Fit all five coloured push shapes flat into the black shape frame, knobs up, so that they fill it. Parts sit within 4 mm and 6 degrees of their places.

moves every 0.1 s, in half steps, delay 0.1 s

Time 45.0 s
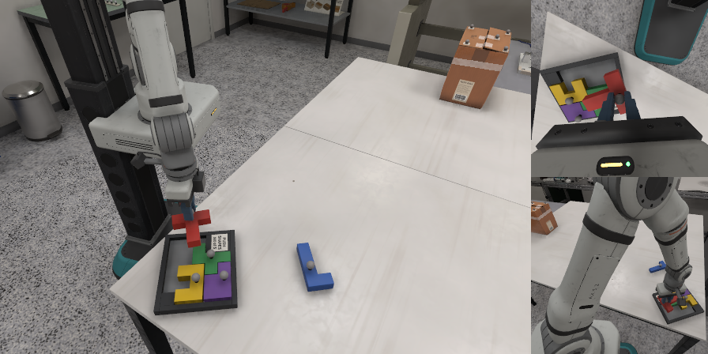C540 R456647383500600500507500600017e442507431

R491544489
R500526497
hold
hold
hold
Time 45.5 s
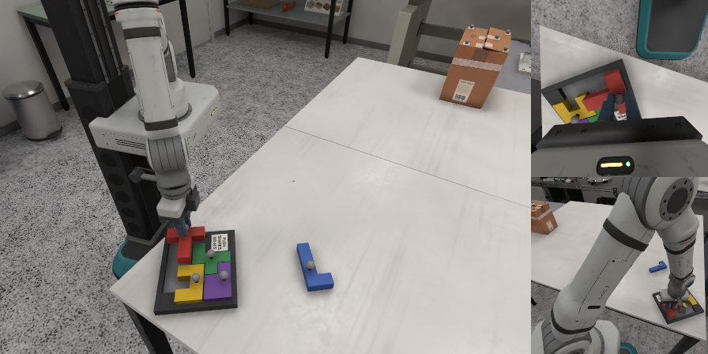C540 R454655380499600500516500599017e442513422

hold
R500502500
R498502499498500499500
R498506499
R499510502
R502512501
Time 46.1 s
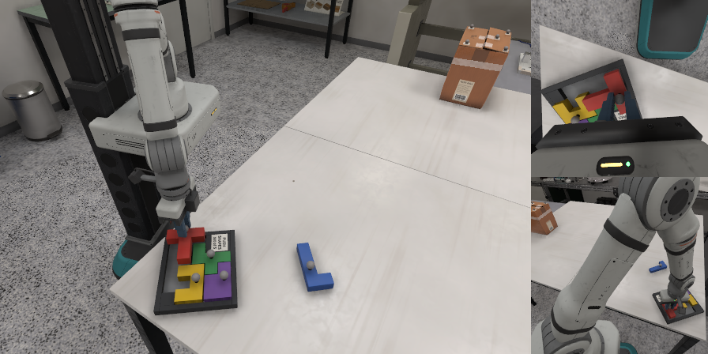C540 R454656380500600499516501599017e442513422

R500512500
R500510500
R500510500
R502510501
R502512501
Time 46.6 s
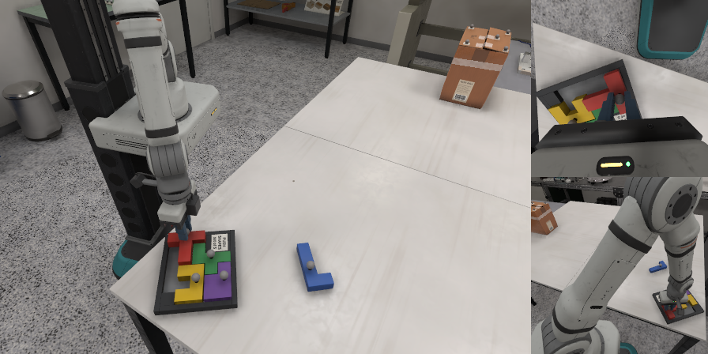C540 R454659380500600499516501599017e443515419

R500512500
R500510500
R500506500
hold
hold
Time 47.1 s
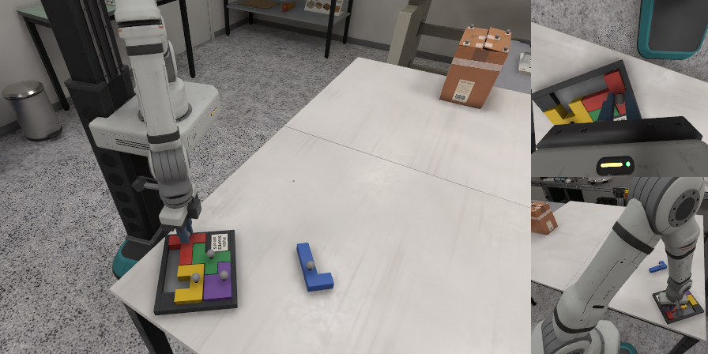C540 R454661380500600499516501599017e443517417

R500500500500500500515
R500500500500500500511
hold
hold
R500494500
R500474500
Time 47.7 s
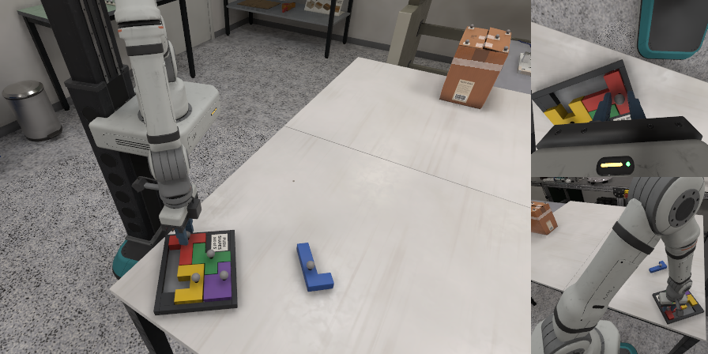C540 R454661380500600499516501599028e443517418

R508452499500500500505
R535438490
R567442481
R596466472502498501500
R611488469
